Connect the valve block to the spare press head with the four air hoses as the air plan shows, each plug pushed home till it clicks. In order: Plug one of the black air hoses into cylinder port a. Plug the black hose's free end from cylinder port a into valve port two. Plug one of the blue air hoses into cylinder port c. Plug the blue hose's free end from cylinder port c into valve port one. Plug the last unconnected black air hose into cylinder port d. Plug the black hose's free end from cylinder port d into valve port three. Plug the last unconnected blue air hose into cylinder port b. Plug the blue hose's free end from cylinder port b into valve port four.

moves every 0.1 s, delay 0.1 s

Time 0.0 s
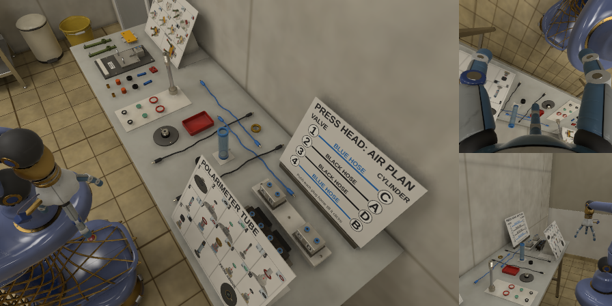C554 R405670334500600501444499583142t500418647i571541647m429541647e325610346

hold
R500498500
R500493500e500493500
R500487500e500486500
R500481500e500480500
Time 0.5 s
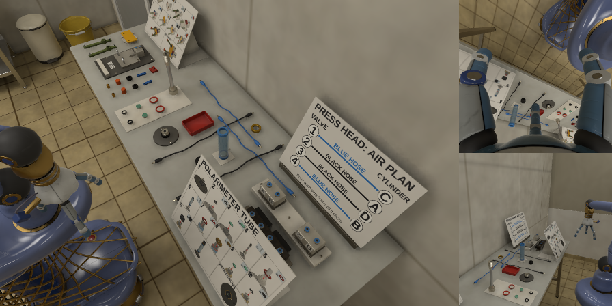C554 R405668334500600501444499583142t500418647i571541647m429541647e325609346

R500476500e500479500
R500474500e500479500
R500477500e500479500
R500477500e500479500
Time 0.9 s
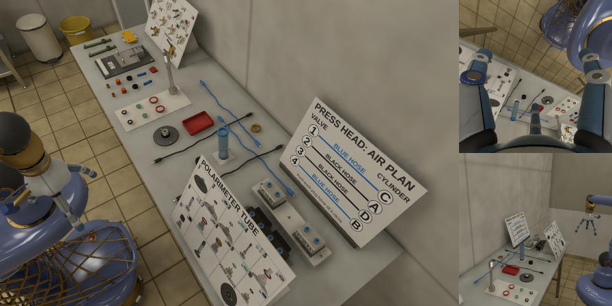C554 R405658334500600501444499583142t500418647i571541647m429541647e325600346

R500478500e500479500
R500480500e500479500
R500479500e500478500
R501479500e500478500
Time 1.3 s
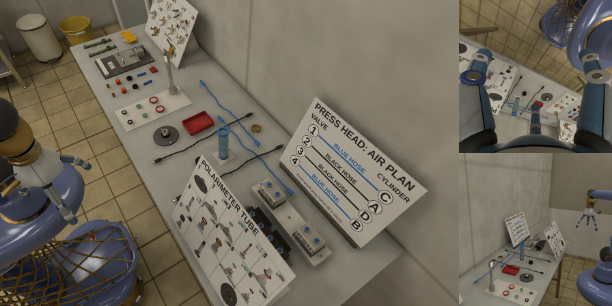C554 R405649334500600501444499583142t500418647i571541647m429541647e325591346

R501478500e500479500
R500478500e500479500
R500479500e500479500
R500480500e500479500
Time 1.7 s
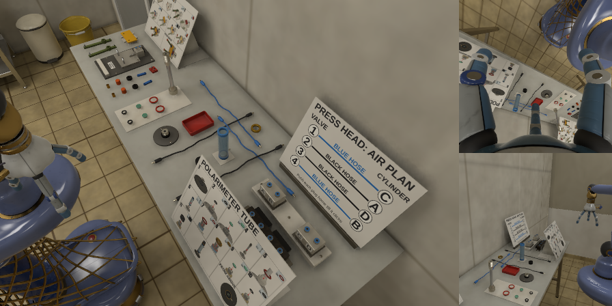C554 R405639334500600501444499583142t500418647i571541647m429541647e325582346

R500482500e500479500
R500485500e499479500
R500492500e500487500
hold
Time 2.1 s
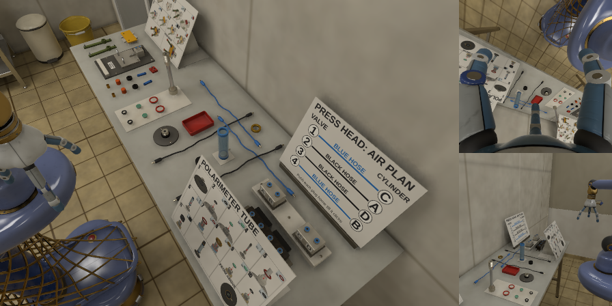C554 R405633334500600501444499583142t500418647i571541647m429541647e325573346

hold
hold
hold
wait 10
B502495500
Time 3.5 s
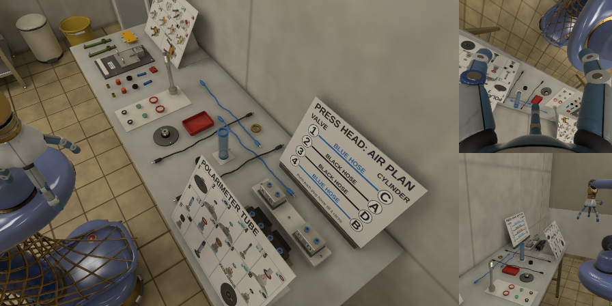C554 R405633334500600501444499583142t500418647i571541647m429541647e325572346

B506487499
B511479498
B515472497
B518464497
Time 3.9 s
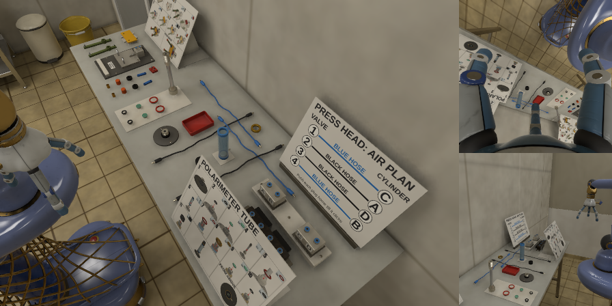C554 R410632331500600501445499583142t500418647i571541647m429541647e329572343

B521457497
B524451496
B527445495
B529441495
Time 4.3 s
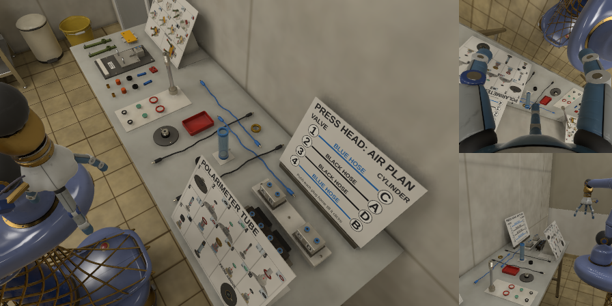C554 R426632320500600501446500584142t500418647i571541647m429541647e346572333

B530439495
B531436495
B531436495
B531437495
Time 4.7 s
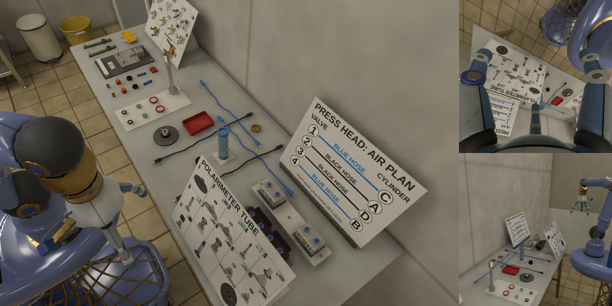C554 R451633304500600501447499585142t500418647i571541647m429541647e371572318

B530439495
B529442495
B527445495
B525450496
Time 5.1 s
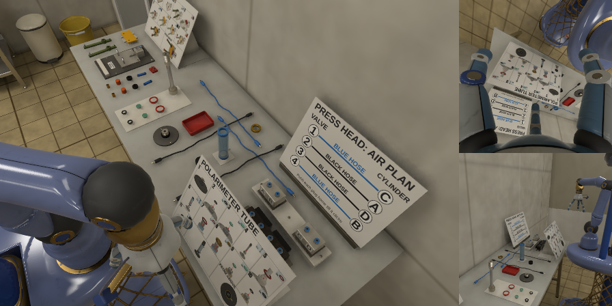C554 R476633288500600501448499585142t500418647i571541647m429541647e396572303

B522456497
B518464497
B514471497
B511479498
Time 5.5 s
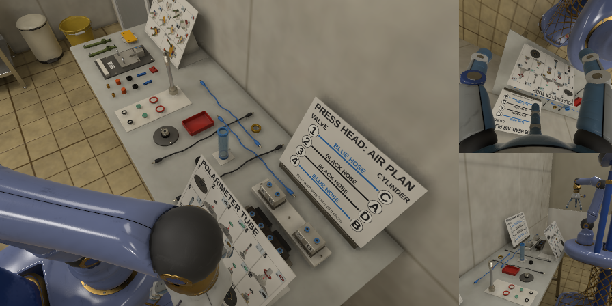C554 R493633275500600501449499586142t500418647i571541647m429541647e414572292

B507487499
hold
hold
hold
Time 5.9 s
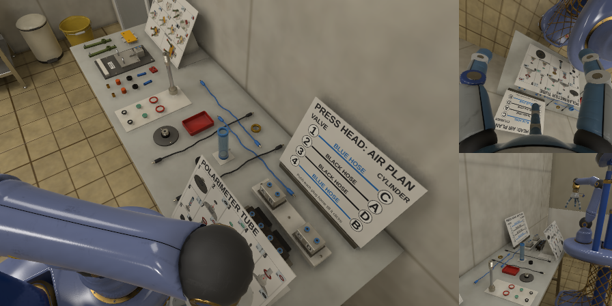C554 R499633271500600501449499586142t500418647i571541647m429541647e420572288

hold
R496507523500506500500t500501500i499500500m501500500
R490513546500512500500t500507500i494497500m506497500
R487516556500514500500t500512500i490494500m510494500
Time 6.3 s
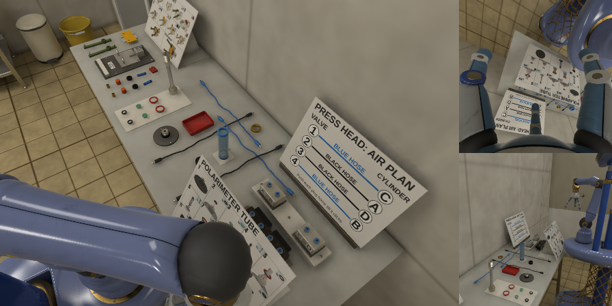C554 R498634275500600501452499588142t500418647i571541647m429541647e418572288

R488516555501514500500t500511500i490494500m510494500
R488516555501514500500t500509499i491495499m509495499
R487516555501514500500t500506500i491495500m509495500
R488516556501514500500t500505500i491495500m509495500
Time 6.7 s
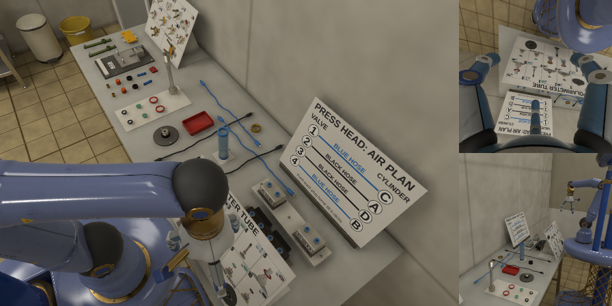C554 R492641298500600500471500596121t500431647i559534647m441534647e412573287

R488516556501514500500t500505500i490494500m510494500
R488516556501514500500t500507500i490494500m510494500
R487516556499514500500t500508500i490494500m510494500
R487517556498514500500t500508500i490494499m510494499
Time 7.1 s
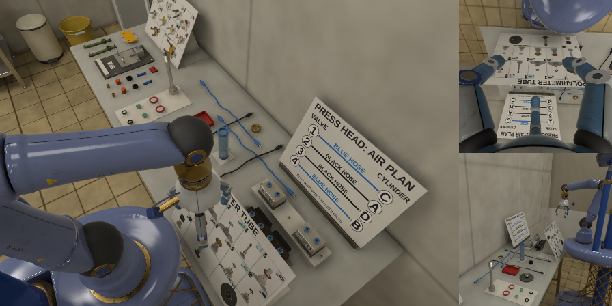C554 R487647322501600499492501600099t500438647i548528647m452528647e413573290

R485520556497514499500t500508500i490494496m510494496
R481523552497514498500t500508500i490494492m510494492
R478526549497514498500t500509500i489494488m511494488
R476528548497514498500t500510498i490494490m510494490
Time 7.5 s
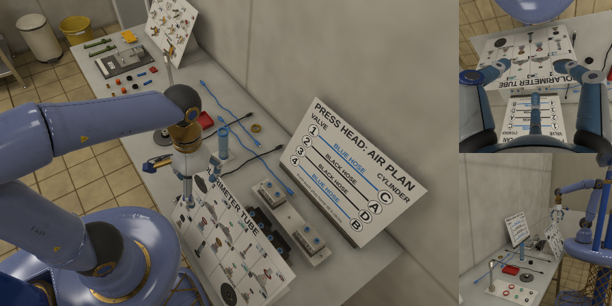C554 R480656344502600492513508599073t500448647i535520643m465520643e421571297

R476528547497514498500t500512492i490495493m510495493
R476528548497514498500t500512489i491495497m509495497
R476528548497514498500t500512488i494497499m506497499
R476528548497514498500t500510493i496497500m504497500
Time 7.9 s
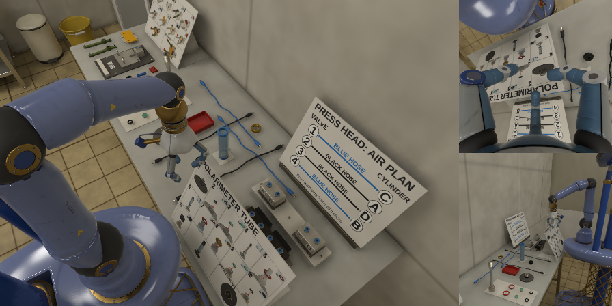C554 R470667363503599485533513593045t500462640i524514633m477514633e434570309

R476529547497514498500t500508496
R477531544497510499500t500506499
R481535537497505499500t500505500
R490545522499502500500t500500501i499500499m501500499
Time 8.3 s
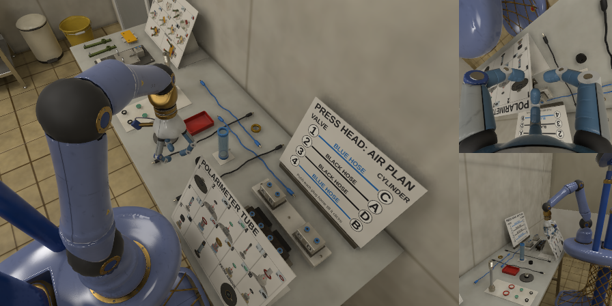C554 R459680382503597477550518584032t500473633i520511633m480511633e448576328

R498555508t500503500i499500500m501500500
R503558501
R504559499
R506557495
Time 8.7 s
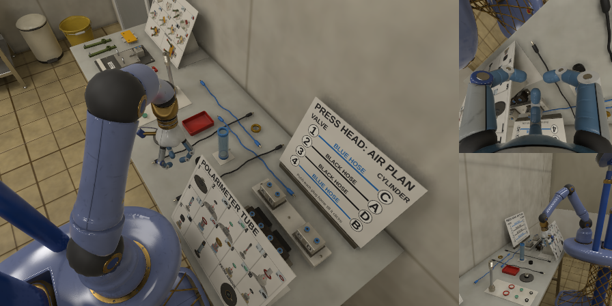C554 R457701388503597475552520583029t500477633i519511633m481511633e456585344

R509554490
R512547486
R511539485
R507529490
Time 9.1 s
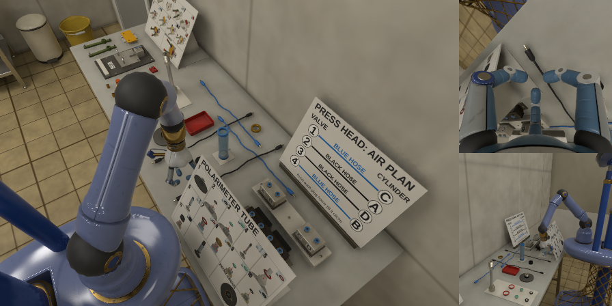C554 R461724384502597476552520583028t500478633i519511633m481511633e462595355

R503522496
R501512499
R500504500
hold
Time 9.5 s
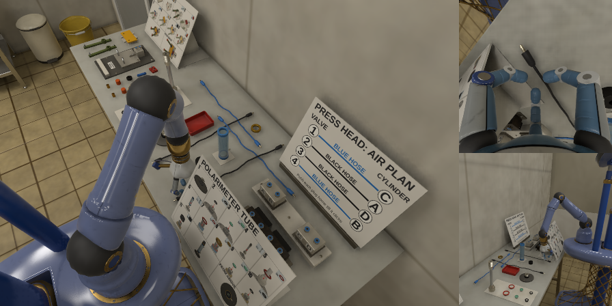C554 R463733382502597476552519583028t500478633i519511633m481511633e464600359

hold
R504509496501505499500
R507518492501509498500e506510506
R507520493501508498500
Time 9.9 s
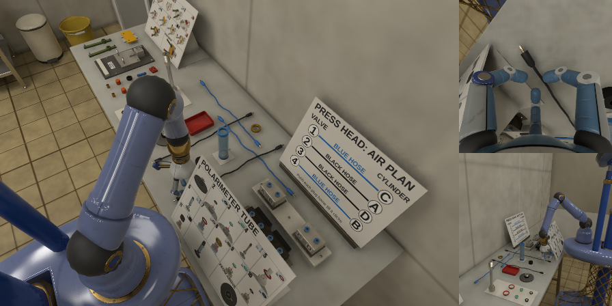C554 R463735381503597477554518582028t500478633i519511633m481511633e464601360

R505517496501505499500
R502513498
R501510499500501500500
R500508498i502501502
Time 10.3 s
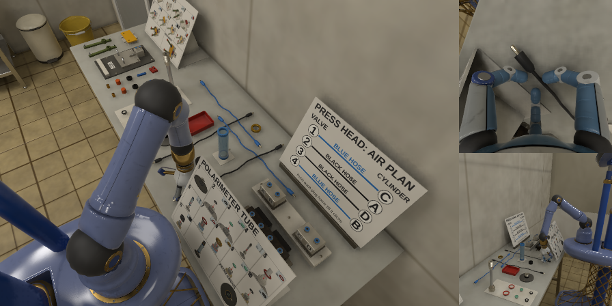C554 R465742380502597478561516578027t500478633i517510631m481511633e466606363

hold
Ri504503505
hold
Ri505504506
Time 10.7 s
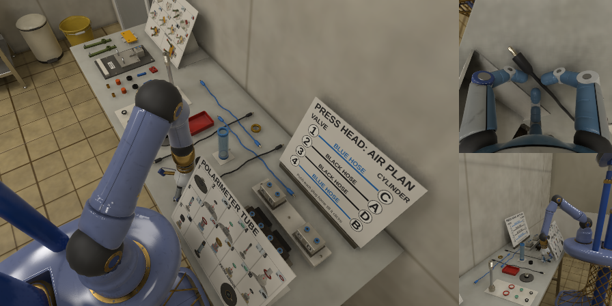C554 R465743380502598479561515578026t500478633i516509629m481511633e466606363

Rm499500500
R501505498t500505500i500501504m504497500
R501504498i500500504
R500503498t500505500i499500503
R500504497t500504500i499500503m505497500
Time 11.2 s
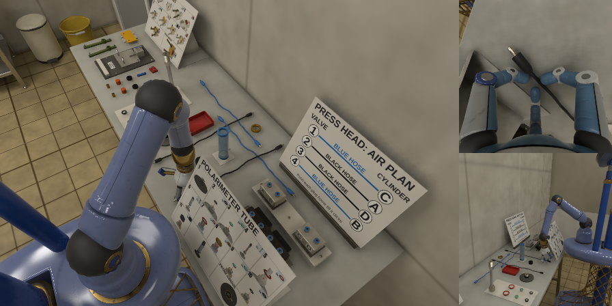C554 R465742380502598479561515578020t500482633i516508630m484509633e466606363

Rt500504500i498500503m505498500
Rt500504500m505497500
R501502497t500504500i498500503m505497500
R501499497t500505500
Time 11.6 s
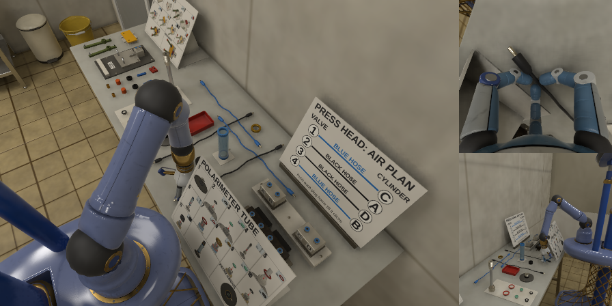C554 R465742380502598479561516577012t500486633i514508630m489506633e466606363

R500494498i498499502
R500489499i497498501
R500483500i496497500
R500478500t500502499i499499499m502499499
